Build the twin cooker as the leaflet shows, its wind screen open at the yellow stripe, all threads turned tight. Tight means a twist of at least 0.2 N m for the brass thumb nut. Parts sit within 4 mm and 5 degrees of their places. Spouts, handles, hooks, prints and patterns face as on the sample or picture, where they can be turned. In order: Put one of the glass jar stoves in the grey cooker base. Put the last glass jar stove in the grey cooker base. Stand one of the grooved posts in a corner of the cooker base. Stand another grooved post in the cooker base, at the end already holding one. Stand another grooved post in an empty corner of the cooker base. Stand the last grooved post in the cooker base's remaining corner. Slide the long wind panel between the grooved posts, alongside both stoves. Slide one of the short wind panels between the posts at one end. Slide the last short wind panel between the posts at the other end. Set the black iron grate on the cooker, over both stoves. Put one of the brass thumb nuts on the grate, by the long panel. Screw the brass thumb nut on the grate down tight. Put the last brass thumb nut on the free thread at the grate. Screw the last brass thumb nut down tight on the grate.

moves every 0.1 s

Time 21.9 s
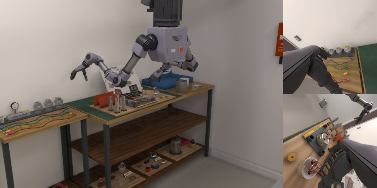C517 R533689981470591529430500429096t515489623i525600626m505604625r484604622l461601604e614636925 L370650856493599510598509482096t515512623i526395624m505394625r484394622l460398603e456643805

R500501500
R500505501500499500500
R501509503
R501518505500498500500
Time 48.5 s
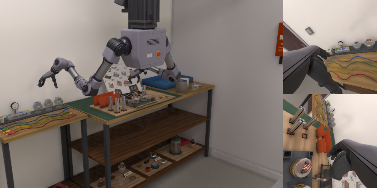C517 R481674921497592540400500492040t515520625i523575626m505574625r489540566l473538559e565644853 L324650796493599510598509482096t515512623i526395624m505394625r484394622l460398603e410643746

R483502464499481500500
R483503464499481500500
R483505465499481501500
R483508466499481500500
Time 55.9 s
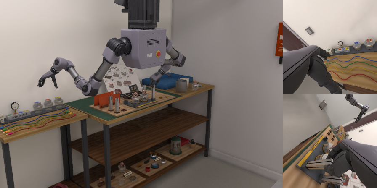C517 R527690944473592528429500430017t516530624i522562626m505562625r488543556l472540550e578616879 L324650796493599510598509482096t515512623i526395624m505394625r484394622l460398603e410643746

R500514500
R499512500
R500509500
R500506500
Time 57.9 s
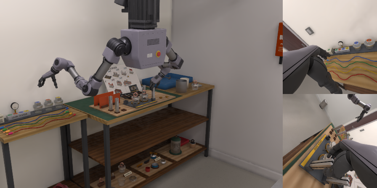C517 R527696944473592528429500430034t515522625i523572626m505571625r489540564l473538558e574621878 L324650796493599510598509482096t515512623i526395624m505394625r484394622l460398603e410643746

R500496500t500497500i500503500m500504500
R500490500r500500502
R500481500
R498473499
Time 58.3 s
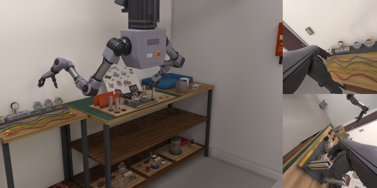C517 R527691944473592528429501430040t515520625i523575626m505574625r489540566l473537559e577618879 L324650796493599510598509482096t515512623i526395624m505394625r484394622l460398603e410643746

R489471494500501500500
R478472488
R466477481500502501500
R459482477500502501500
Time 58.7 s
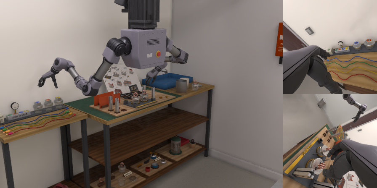C517 R516680939474592529427501431040t515519625i523575626m505575625r489540566l473537559e584610879 L324650797493599510598509482096t515512623i526395624m505394625r484394622l460398603e410643745

R455487475500503501500
R454490474500503501500
R455494475500503501500
R454497475500502501500
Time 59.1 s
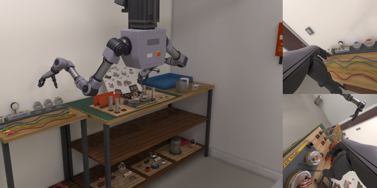C517 R497676928475592530424501435040t515519625i523575626m505575625r489540566l473537559e582617875 L324650797493599510598509482096t515512623i526395624m505394625r484394622l460398603e410643746

R452499474500502501500
R453501474501503501500
R454504474501503501500
R455508475501503501500
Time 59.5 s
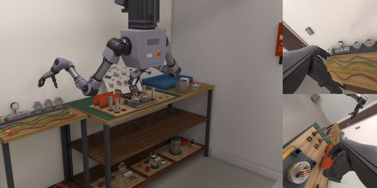C517 R477677917475591532422500438040t515519625i523575626m505575625r489540566l473537559e567636866 L324650796493599510598509482096t515512623i526395624m505394625r484394622l460398603e410643746

R455511476
R458514476500502500500
R464513480500502500500
R471511484501502500500
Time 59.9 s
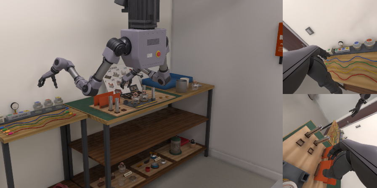C517 R460682908475591533420500440040t515519625i523575626m505575625r489540566l473537559e545650852 L324650796493599510598509482096t515512623i526395624m505394625r484394622l460398603e410643746

R480507489
R488505493500501500500
R495502497
R499501499
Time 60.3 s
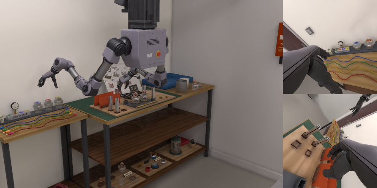C517 R456684906476591533419500441040t515519625i523575626m505575625r489540566l473537559e536653847 L324650796493599510598509482096t515512623i526395624m505394625r484394622l460398603e410643746

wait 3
B500500501
B497505511
B491514528
B485523545
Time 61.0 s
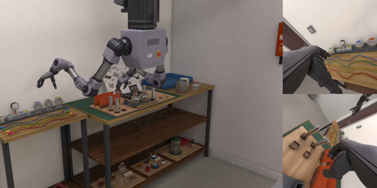C517 R451684902475591533421500438040t515519625i523575626m505575625r489540566l473537559e534653845 L323650788493599510599509486096t515512623i526395624m505394625r484394622l460398603e411643740

B481527554
B482526553
B486521542
B492512524
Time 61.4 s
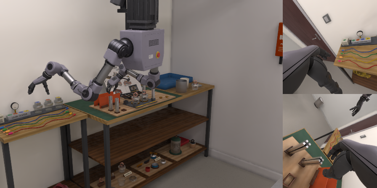C517 R431684879470591528431500427040t515519625i523575626m505575625r489540566l473537559e521653836 L321650748491599509600509500096t515512623i526395624m505394625r484394622l460398603e415643713

hold
hold
hold
hold
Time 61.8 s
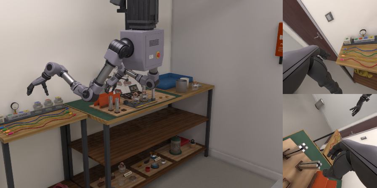C517 R429684878470591528432500427040t515519625i523575626m505575625r489540566l473537559e520653835 L321650745491599509600509502096t515512623i526395624m505394625r484394622l460398603e416643712

hold
hold
R501504500
R502508500500501500500
R504516501500502500500
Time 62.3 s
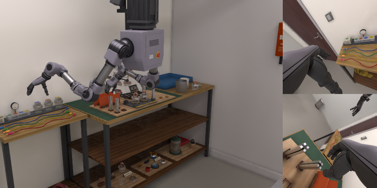C517 R430686878470591528432500427040t515519625i523575626m505575625r489540566l473537559e521653835 L321650745491599509600509502096t515512623i526395624m505394625r484394622l460398603e416643712

R505521501500503500500
R503522500
R501519500
R500514500
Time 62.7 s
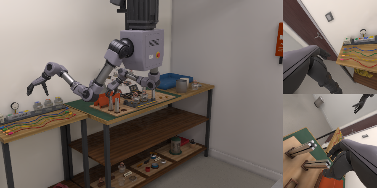C517 R431694878471591529430500429040t515519625i523575626m505575625r489540566l473537559e522653833 L321650745491599509600509502096t515512623i526395624m505394625r484394622l460398603e416643712

R501511500
hold
R500502500
hold
hold
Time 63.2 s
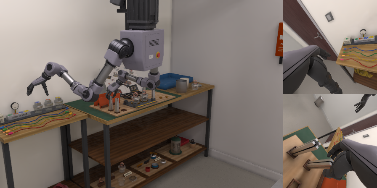C517 R431697878471591529430500429040t515519625i523575626m505575625r489540566l473537559e522654832 L321650745491599509600509502096t515512623i526395624m505394625r484394622l460398603e416643712

R499501500t500503500i500496500m500498500
R499502500t500507500i499493500m500495500
R499502500i499493500m500495500
R500501500t500506500i499492500m500495500
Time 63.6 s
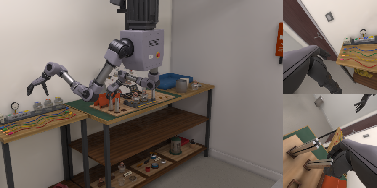C517 R431698878471591529430500429028t515526625i522568626m505570625r489540566l473537559e521654832 L321650745491599509600509502096t515512623i526395624m505394625r484394622l460398603e416643712

Rt500505500i499492499m500495500
Rt500505500i499492499m500495500
Rt500502500i500497500m500495500
Rt500500499i500499500m500495500
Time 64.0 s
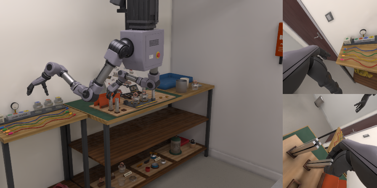C517 R431698878471591529430500429020t515528625i522562626m505564626r489540566l473537559e521654832 L321650745491599509600509502096t515512623i526395624m505394625r484394622l460398603e416643712

Rm500495500
Rt501507499i500495499m500499499
Rt501516497i499492498m500497498r500500498l500500499
Rt502523493i499488496m500493496r500500497l500500497
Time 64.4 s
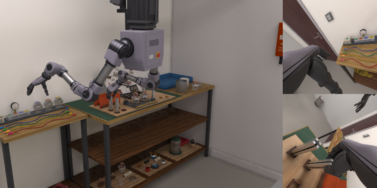C517 R431698878471591529430500429018t515529625i522562626m505563625r489540565l473537559e521654832 L321650745491599509600509502096t515512623i526395624m505394625r484394622l460398603e416643712

Rt502524492i499487495m500490496r500500497
R500499500t503523492i499486495r500500497l500500498
R500495500r500500497l500500498
R500489500r500500497l500500498
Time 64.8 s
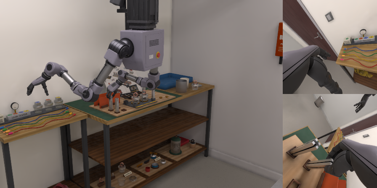C517 R431697878471591529430500429017t514530625i522561626m505562625r489540561l473537555e521654832 L321650745491599509600509502096t515512623i526395624m505394625r484394622l460398603e416643712

R501483501
R503478504r500501497l500501498
R510477515
R519480528
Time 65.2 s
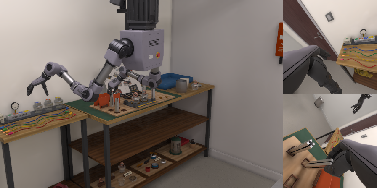C517 R434688882471591529430500429017t514530625i522561626m505562625r488541558l473538553e524652837 L321650745491599509600509502096t515512623i526395624m505394625r484394622l460398603e416643712

R526486538r500501498l500501498
R530490543
R532495545
R532498546
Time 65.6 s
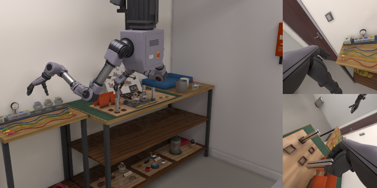C517 R447685900471591529430500429017t514530625i522561626m505562625r488542556l472539551e538643854 L321650745491599509600509502096t515512623i526395624m505394625r484394622l460398603e415643712

R531502545r500501499l500501499
R529503543
R526504537
R521505530
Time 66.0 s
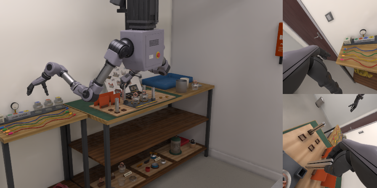C517 R459686917470591529430500429017t514530625i522561626m505562625r488543555l472540550e545632866 L321650745491599509600509502096t515512623i526395624m505394625r484394622l460398603e415643712

R514504520
R509503512
R504501506
hold
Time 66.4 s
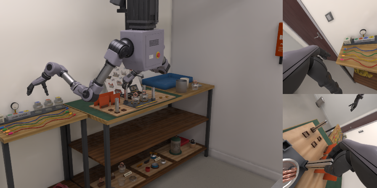C517 R462687922470591529430500429017t514530625i522561626m505562625r488543555l472540550e545629869 L321650745491599509600509502096t515512623i526395624m505394625r484394622l460398603e416643712

hold
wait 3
R500500499
hold
hold
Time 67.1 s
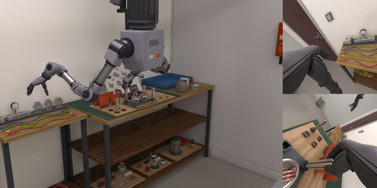C517 R462687922471591529430500429017t514530625i522561626m505562625r488543555l472540550e545629868 L321650745491599509600509502096t515512623i526395624m505394625r484394622l460398603e416643712

hold
R500503501500501500500
R500507501499503500500
R500510501
R500513501
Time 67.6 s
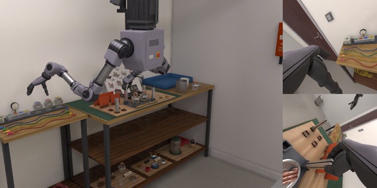C517 R462690922471591529428499430017t514530625i522561626m505562625r488543555l472540550e544631868 L321650745491599509600509502096t515512623i526395624m505394625r484394622l460398603e416643712

R500513500
R500512499
R500509500
R500507500
